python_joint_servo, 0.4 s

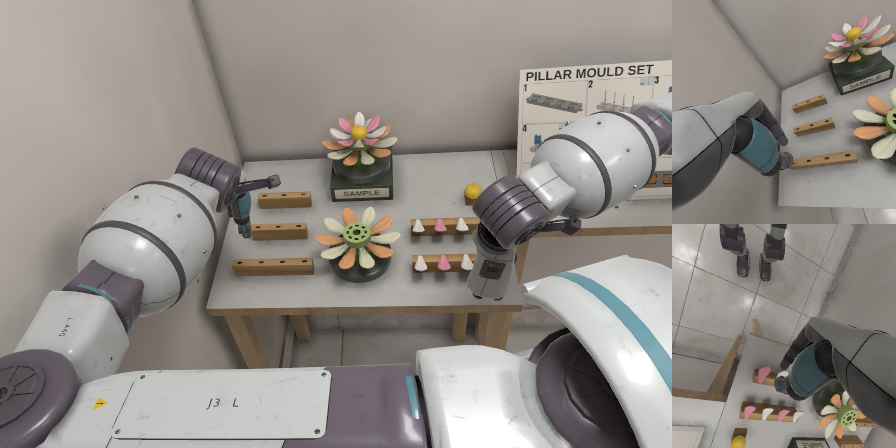R joints 90 21 -96 126 55 -92 -42, 478 53 111, 71 -29 -64, -49 44 -75, 5, tips 22 39 153, 24 76 155, 9 54 93. L joints 108 78 -104 106 -115 47 -141, 683 480 172, 0 0 -100, -100 0 0, 5, tips 21 -40 153, 24 -76 155, 8 -55 93. Torso joints 526. Base. Camera -100 410 928, 68 -10 -72, -25 -96 -11
right.servo_j([1.577, 0.362, -1.679, 2.203, 0.966, -1.608, -0.738])
right.gripper.move(0.005)
right.move_thumb(0.022, 0.039, 0.153)
right.move_index(0.024, 0.076, 0.155)
right.move_middle(0.009, 0.054, 0.093)
left.servo_j([1.892, 1.367, -1.819, 1.850, -2.012, 0.818, -2.466])
left.gripper.move(0.005)
left.move_thumb(0.021, -0.040, 0.153)
left.move_index(0.024, -0.076, 0.155)
left.move_middle(0.008, -0.055, 0.093)
torso.move(0.526)
base.move(0.000, 0.000, 0.000)

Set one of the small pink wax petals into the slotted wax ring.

right.servo_j([1.555, 0.392, -1.748, 2.211, 0.884, -1.556, -0.830])
right.gripper.move(0.006)
right.move_thumb(0.022, 0.040, 0.153)
right.move_index(0.024, 0.077, 0.155)
left.servo_j([1.891, 1.367, -1.820, 1.851, -2.014, 0.818, -2.465])
left.move_index(0.024, -0.075, 0.155)
left.move_middle(0.008, -0.054, 0.093)
